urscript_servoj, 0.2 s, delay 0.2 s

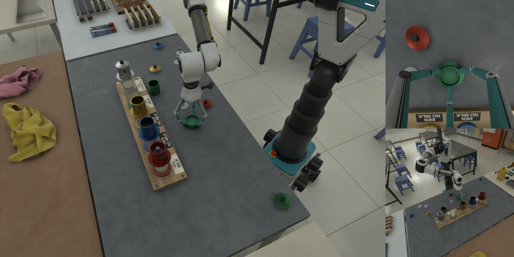R joints 97 61 -124 116 79 -63 22, 492 -318 20, 0 0 -100, 82 57 0, 54, tips 0 -33 199, 29 16 199, -29 17 199. Torso joints 404. Base. Camera 998 184 860, -44 -44 -78, -69 73 -2
servoj([1.7013, 1.0606, -2.1705, 2.0319, 1.3821, -1.1029, 0.3920])
rq_move(177)
set_thumb([0.000, -0.033, 0.199])
set_index([0.029, 0.016, 0.199])
set_middle([-0.029, 0.017, 0.199])
set_torso([0.404])
set_base([0.000, 0.000, 0.0000])

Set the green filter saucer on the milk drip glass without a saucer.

servoj([1.7303, 1.0862, -2.1607, 2.0451, 1.4058, -1.1322, 0.3688])
rq_move(198)
set_thumb([0.000, -0.024, 0.197])
set_index([0.017, 0.010, 0.196])
set_middle([-0.017, 0.009, 0.197])
set_base([0.000, 0.000, -0.0001])
